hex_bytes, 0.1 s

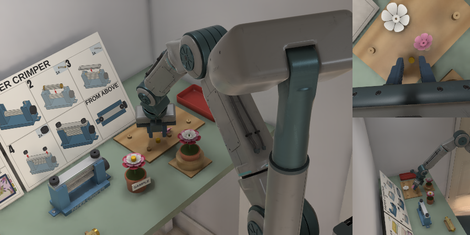R -102 1112 1320, -2 94 33, 100 0 5, 28. Camera 1158, -3 62 78, 100 4 0

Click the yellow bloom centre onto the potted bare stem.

7FE7FE81C800800800BDD
